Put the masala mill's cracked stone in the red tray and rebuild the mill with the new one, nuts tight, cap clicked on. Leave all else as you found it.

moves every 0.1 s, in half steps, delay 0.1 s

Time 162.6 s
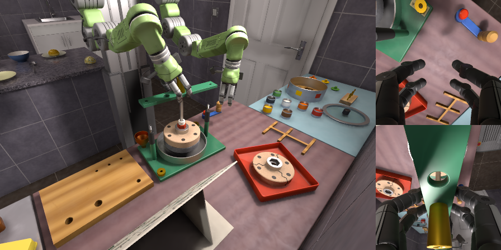C536 R495578404534591523444500583025t518478645i518520645m482527646r482474646e426540450 L546604443500600500535500594043t519529647i518471646m482471647r482529646e504561505

hold
hold
R496498502502498498500
R496506502
R496510502
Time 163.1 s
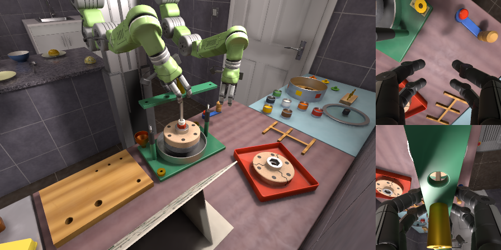C536 R495580404535591524443500582025t518478645i518520645m482527646r482474646e426540449 L546604443500600500535500594043t519529647i518471646m482471647r482529646e504561505

R496510502
R496510504
R496514504
R498528504
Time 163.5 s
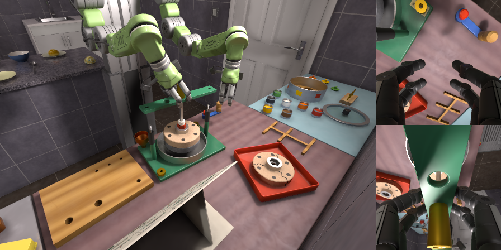C536 R495584404535591524443500582025t518478645i518520645m482527646r482474646e426543449 L546604442500600500535500594043t519529647i518471646m482471647r482529646e504561505

R496544504i501482494m501467485r501532485
R496548502
R496540502
R496520502i501482494m501468486
